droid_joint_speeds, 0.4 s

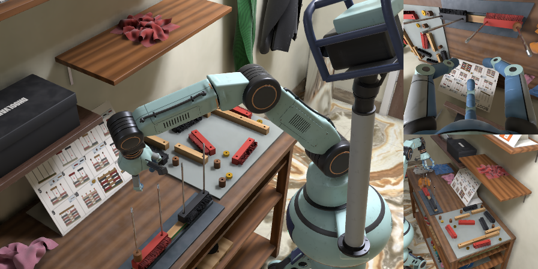R joints -27 31 66 -24 88 -5, 522 162 334, 1 -40 -92, 81 54 -22, 51, tips 0 -34 146, 29 17 147, -29 17 147. Torso joints 285. Base. Camera 220 1182 1289, 10 -78 -61, -99 -12 -1

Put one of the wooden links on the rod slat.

[0.49, -0.32, 0.79, 0.14, -0.70, -0.54, 0.64, 0.000, 0.000, 0.000, 0.000, 0.000, 0.000, 0.000, 0.000, 0.000, 0.000, 0.000, 0.000, 0.000]
